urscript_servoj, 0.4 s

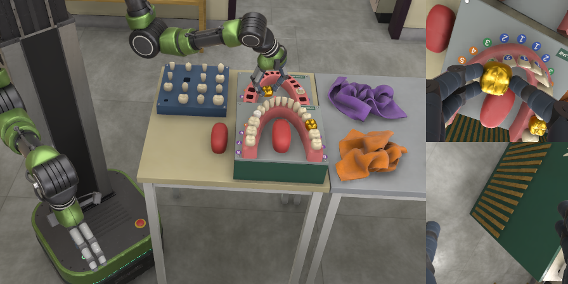R joints 0 15 88 0 -112 0, 618 -221 162, 53 0 -85, 85 0 53, 126, tips 0 -75 146, 12 74 147, -12 74 147. L joints 31 8 106 -23 -81 -146, 465 501 210, -1 -1 -100, 38 93 -1, 27, tips 0 21 145, 12 -23 146, -12 -23 147. Torso joints 767. Base. Camera 1276 -369 1153, -55 44 -71, 62 79 1
servoj([0.0015, 0.2682, 1.5417, 0.0014, -1.9521, -0.0028]) # right
rq_move(0) # right
set_thumb([0.000, -0.075, 0.146]) # right
set_index([0.012, 0.074, 0.147]) # right
set_middle([-0.012, 0.074, 0.147]) # right
servoj([0.5426, 0.1369, 1.8497, -0.3986, -1.4153, -2.5550]) # left
rq_move(199) # left
set_thumb([0.000, 0.021, 0.145]) # left
set_index([0.012, -0.023, 0.146]) # left
set_middle([-0.012, -0.023, 0.147]) # left
set_torso([0.767])
set_base([0.000, 0.000, 0.0000])

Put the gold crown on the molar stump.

servoj([0.0013, 0.2677, 1.5429, 0.0010, -1.9525, -0.0024]) # right
servoj([0.7973, 0.3231, 1.5949, -0.2811, -1.2767, -2.7217]) # left
rq_move(229) # left
set_thumb([0.000, 0.007, 0.140]) # left
set_index([0.012, -0.010, 0.143]) # left
set_middle([-0.012, -0.011, 0.143]) # left
set_base([0.000, 0.000, 0.0002])
